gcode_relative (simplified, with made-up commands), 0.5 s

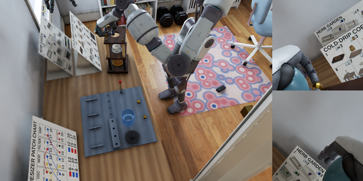R 817 -220 462, 0 0 -100, 100 0 0, 119, tips 21 -14 152, 30 130 154, 6 130 155. L 634 -10 332, 5 1 -100, -99 14 -5, 4, tips 25 -40 132, 28 -74 135, 9 -56 78. Base. Camera 881 1011 1162, -24 -55 -80, -91 41 -1

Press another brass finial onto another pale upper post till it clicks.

T2 G91 G1 X0.2 Y-4.3 Z-1.2 A0.0 B0.0 C0.0 S0.0
